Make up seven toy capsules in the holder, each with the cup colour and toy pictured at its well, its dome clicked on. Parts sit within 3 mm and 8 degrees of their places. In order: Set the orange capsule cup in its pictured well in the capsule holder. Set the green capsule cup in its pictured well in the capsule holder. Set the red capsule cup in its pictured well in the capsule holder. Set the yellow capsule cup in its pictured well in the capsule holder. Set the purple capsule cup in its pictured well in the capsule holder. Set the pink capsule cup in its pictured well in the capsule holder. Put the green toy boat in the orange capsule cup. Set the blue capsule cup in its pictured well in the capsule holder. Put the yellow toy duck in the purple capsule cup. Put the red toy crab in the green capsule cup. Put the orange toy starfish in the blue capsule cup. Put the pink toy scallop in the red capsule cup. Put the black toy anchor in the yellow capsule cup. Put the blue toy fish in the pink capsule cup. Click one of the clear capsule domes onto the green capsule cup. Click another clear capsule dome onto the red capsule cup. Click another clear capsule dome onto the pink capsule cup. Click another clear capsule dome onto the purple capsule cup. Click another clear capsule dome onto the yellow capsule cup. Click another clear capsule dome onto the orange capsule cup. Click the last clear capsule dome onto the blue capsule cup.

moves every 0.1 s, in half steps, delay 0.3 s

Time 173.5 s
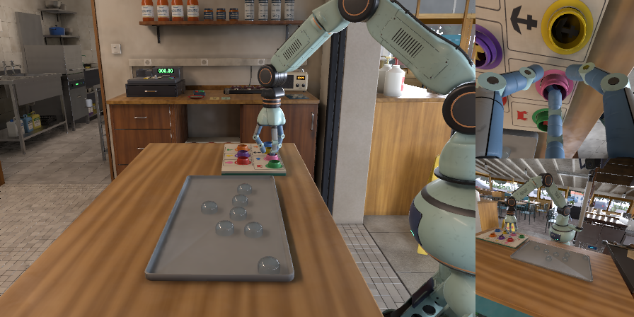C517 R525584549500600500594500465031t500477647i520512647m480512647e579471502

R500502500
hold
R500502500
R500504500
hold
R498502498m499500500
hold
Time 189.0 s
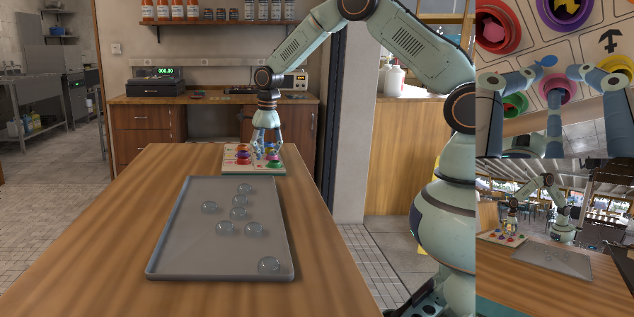C517 R520585544497600503575501566031t500477647i520512647m479511647e578470499

hold
R500502502
R500502502
R500502500
R500504498
hold
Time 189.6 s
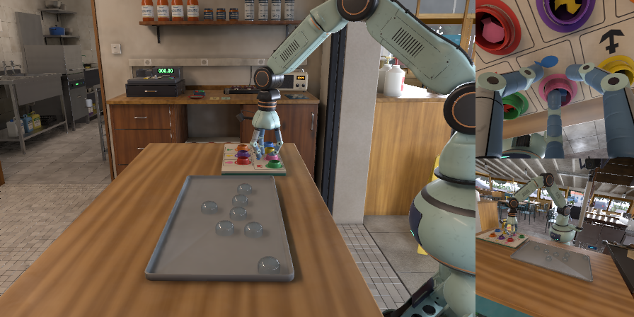C517 R520585544497600503575501566031t500477647i520512647m479511647e577470499

hold
R498502500502500500500
hold
R500502500m501501500
hold
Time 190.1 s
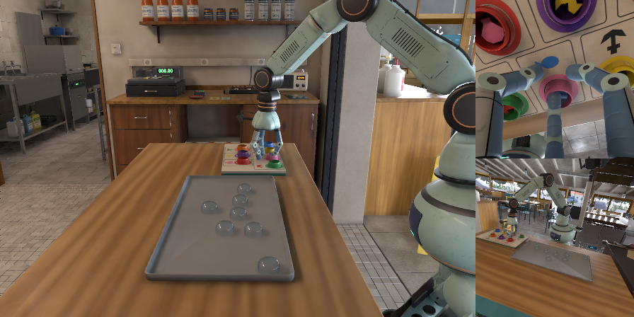C517 R520586544497600503575500566031t500477647i520512647m479511647e577471499

hold
Rm500501500
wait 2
R500498502
R500496502
R500494502m500501500
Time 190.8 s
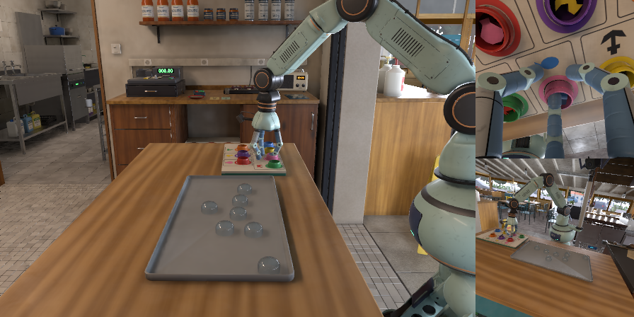C517 R520586544497600504575500566030t500477647i520512647m480511647e577471499

hold
hold
hold
R500498502498500500500
R498496504
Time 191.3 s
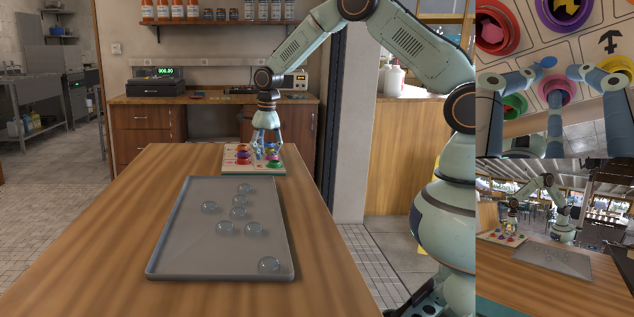C517 R519585544497600504575500566031t500477647i520512647m480512647e577470499

R498496504
R500498504m500499500
R502498506
R502498506
R502498504
Rm500501500
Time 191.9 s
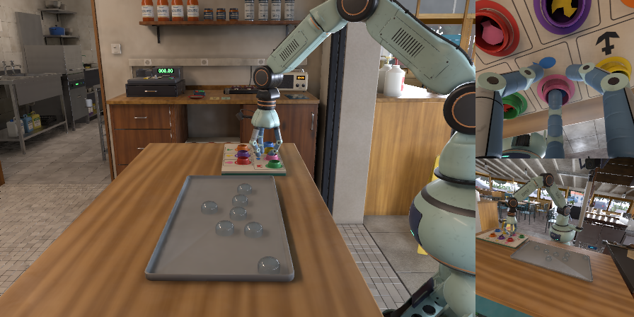C517 R519584545497600503575501566031t500477647i520512647m480512647e578471500

hold
hold
hold
hold
R500498500m499501500
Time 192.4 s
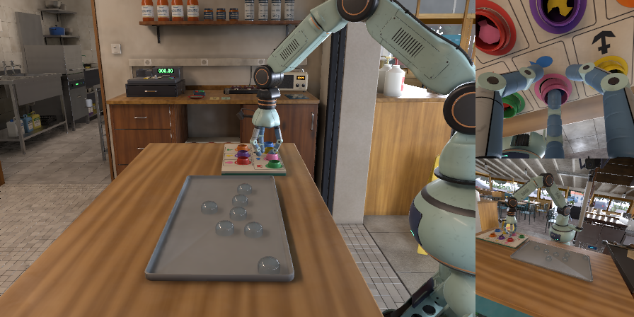C517 R520584546497600503575501566030t500477647i520512647m480511646e578471500

R500496502
hold
R500498500
hold
hold
hold
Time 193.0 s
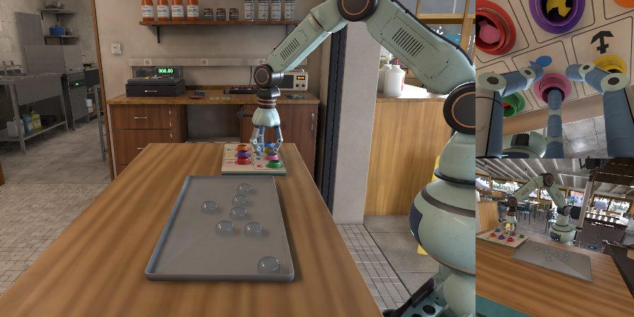C517 R520583546497600503575501566031t500477647i520512647m479512646e578470500

R502502500
R504504498
R504504500
R504504504
R502500506
R500498504
R500496502
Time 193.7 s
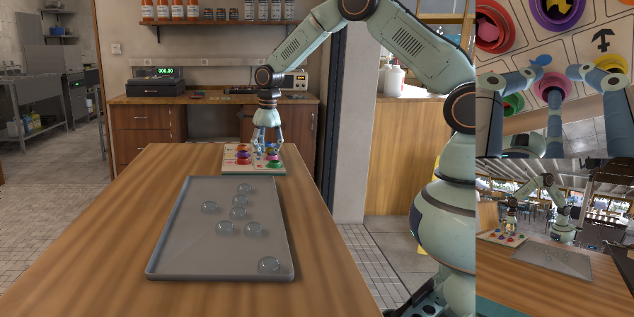C517 R520584546497600503575501566031t500477647i520512647m479512646e578470500

hold
R500498502
hold
hold
hold
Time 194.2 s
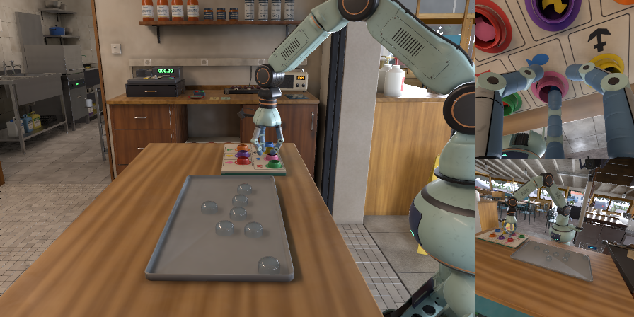C517 R521583547497600503575501566031t500477647i520512647m479512646e578470501

R502502498
R506504496502500500500
hold
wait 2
R500504500
R500508500
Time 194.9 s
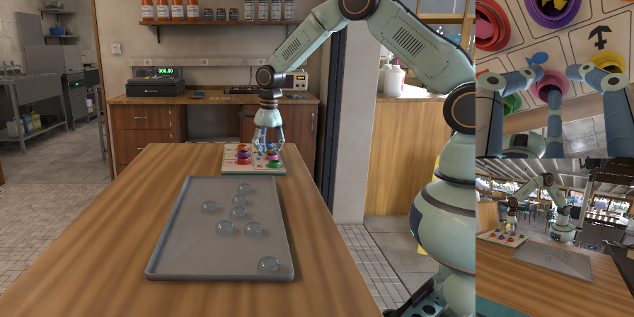C517 R521584546497600504575500566031t500477647i520512647m479512646e579470500

R500508500
R500500500
Rm500500501
hold
hold
hold
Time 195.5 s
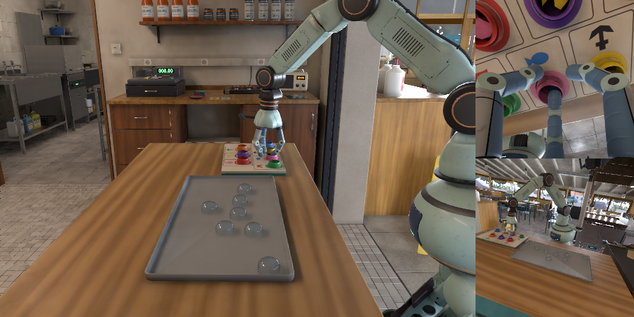C517 R521585546497600504575500566031t500477647i520512647m479512646e578470500

hold
R498502498
R496502494498500500500
R496502492
R498502494
R500502496
R500500498m499500500
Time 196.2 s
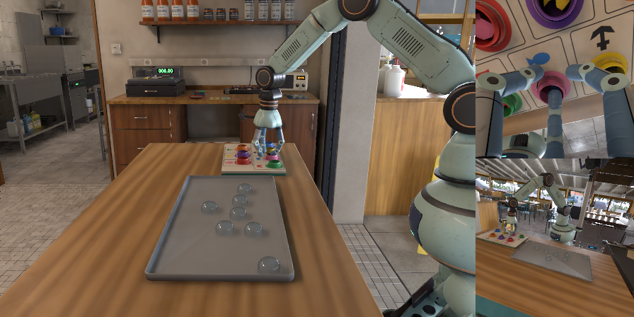C517 R521585545497600503575500566031t500477647i520512647m480512647e578470500

R500488500
R502476500t500495500i504502500m495502500
R510480498496500496500
R520492496494500494500t500495500i505503500m495503500
R524502494496500494500t500496500i504503500m496503500
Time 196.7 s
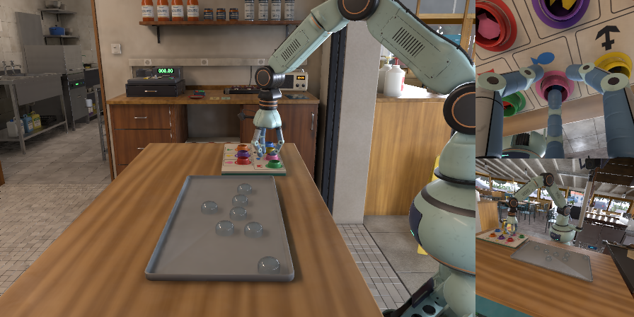C517 R521583545497600503575501566031t500476647i520512647m480512647e579469499

R522504492t500495500i505503500m495503500
R514502494
hold
hold
hold
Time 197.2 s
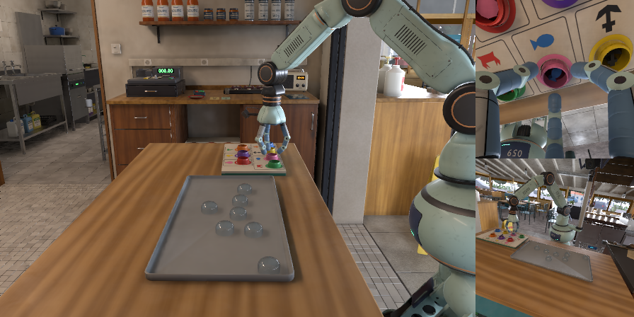C517 R526582543500600500575500566045t500469647i526515647m474515647e580467499

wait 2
R500500502
hold
R500502500
R500512500
R500520500t500501500i499499500
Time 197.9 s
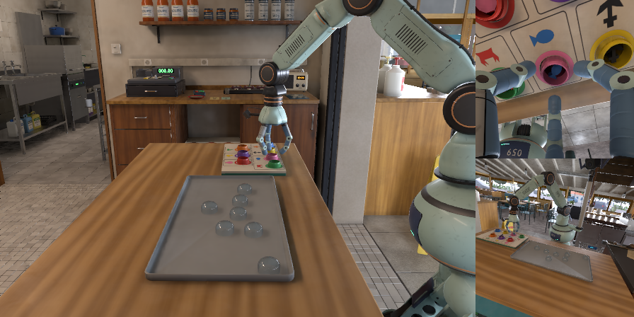C517 R526582543501600500575500566050t500467647i529517647m471516647e581467499

R500522500t500504499i495497499m505497499
R500520500t500503500i498499500m502499500
Rt500503499i496497499m504498499
R500502500t500500501i501500500m500500501
Rt500504500i496498500m503498500
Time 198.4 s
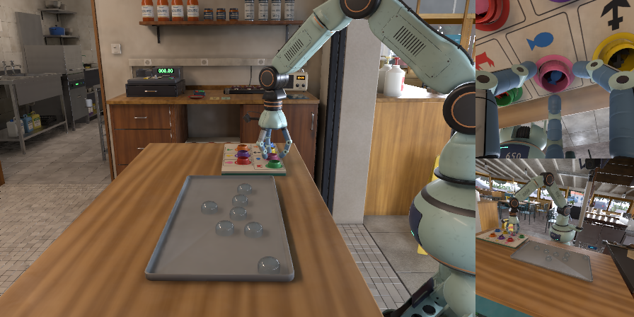C517 R526586543501600500575500566044t500470646i526515646m474515646e579469500

Rm503498500
Rt500501500i499500500m501499500
Rt500504499i495497498m506497498
Rt500505498i494496497m507496497
Ri493496498
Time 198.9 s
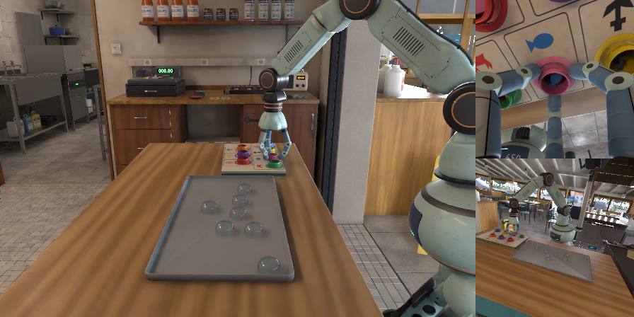C517 R526587543501600500575500566038t500473646i523514647m476514646e579469500

hold
Rm506497499
hold
R500500500500504500500
R500500500500520500500
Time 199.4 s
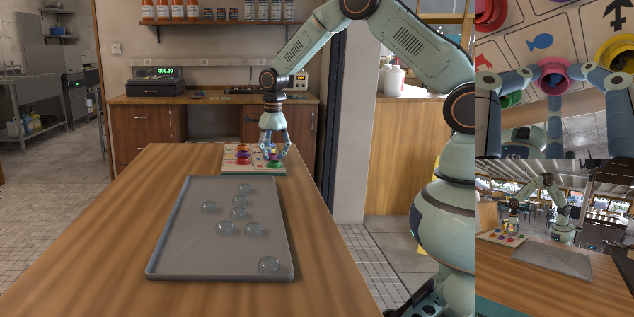C517 R526586543501600500575500566036t500474646i522512646m478513646e579469500

R500502500500536500500
R500502500500544500500
R500500500500546500500
R500500500500546500500m505496498
R500500500500546500500
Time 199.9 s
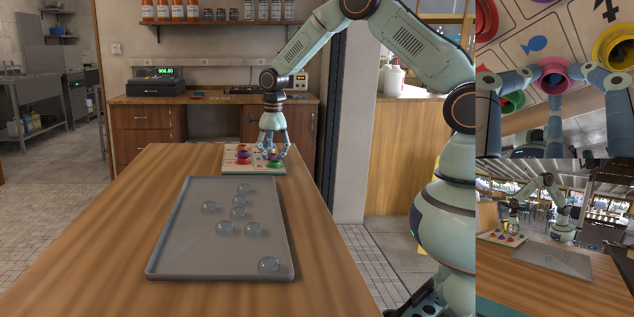C517 R526587543501600500588500547035t500474646i522512646m478513646e579469500

R500500500500546500500
R498500500500546500500
R498500500500546500500
R500500500500542500500t500503499i495498498m504497498
R500500500500526502500t500501500i498499500m501499500
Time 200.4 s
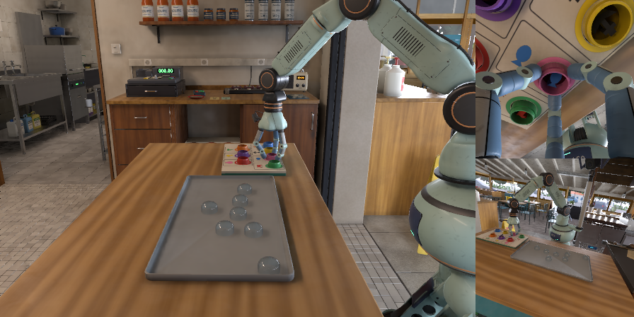C517 R526587543501600500600499505035t500474646i522512646m478513646e579470500

Rt500499500i501500500m499501500
R500500500500502500500t500497500i503501500m497502500
Rt500496500i504502500
hold
Rm498501500
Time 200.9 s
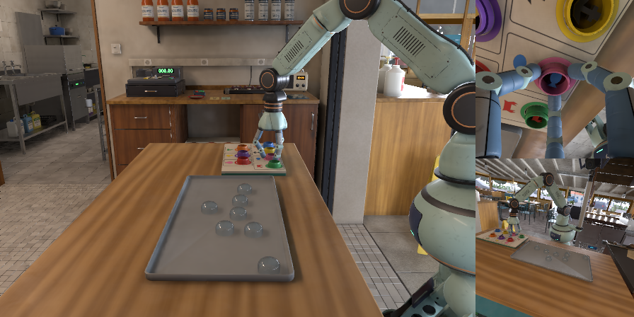C517 R526586543500600500599500484039t500472646i523513646m476514647e579469500

Ri501501500
R500498500t500498500i502502500m497502500
R500482500
R500470500
R500476500
hold
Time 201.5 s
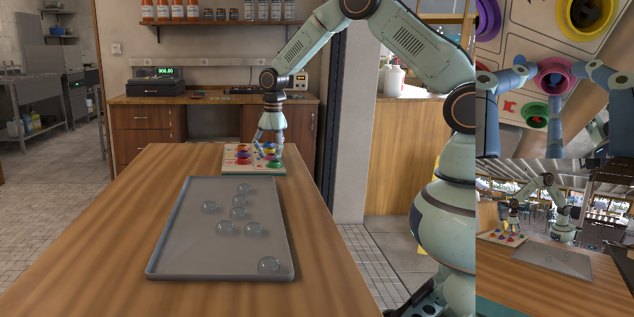C517 R526585543500600500599500484048t500468646i528516647m472516647e580469500

hold
hold
R498500506t500504500i496497500m504498500
R496500512
R494500514t500504500i496498500m504498500
R494500512t500504500i496498500m504498500
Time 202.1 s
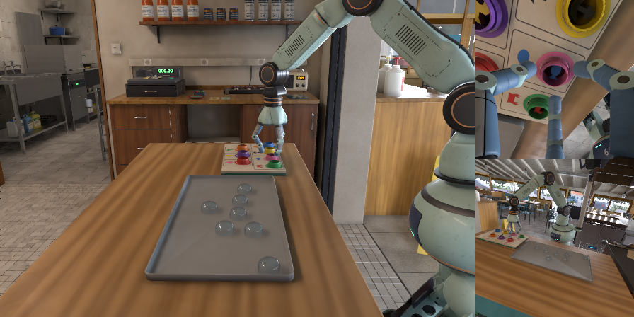C517 R526582543500600500599500485049t500468646i528516647m471517647e580468499

R496500512t500504500i496498500m504498500
R496500514t500504500m504498500
R496498514t500502500i497498499m503498499
R494500512t500505498i493496497m507496497
R496508508t500501500i498499499m502499499
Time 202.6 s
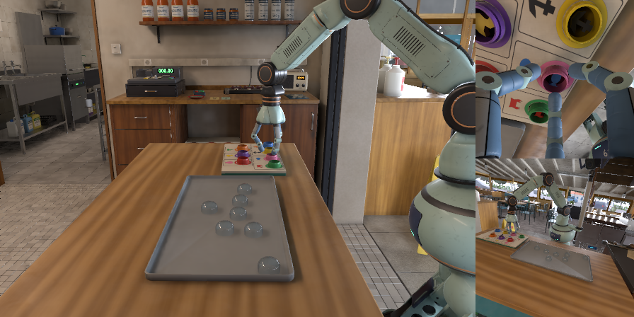C517 R525582547500600500599500485036t500474646i522513647m477513647e580470501

R500516502t500504499i495497498m505497498
R500512500t500497502i503502502m497502502
Rt500501500i498499500m501499500
Rt500498501i503502502m497501502
R500500500m498501501
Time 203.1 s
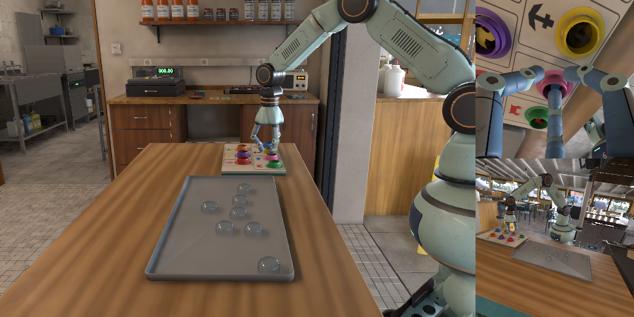C517 R524584549500600500599500484025t500479645i517510645m483510645e579472503

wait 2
R500504500
R500508500
R500508500
hold
R500500500
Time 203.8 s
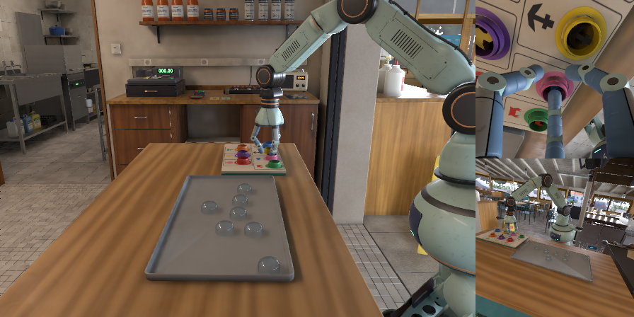C517 R524585549500600500599500484030t500477647i520511647m480512646e578472503

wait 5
R500500498
R500502496
R500502496
R500498498m499500501
R500488500
R500476498t500497500i503502500m497502501
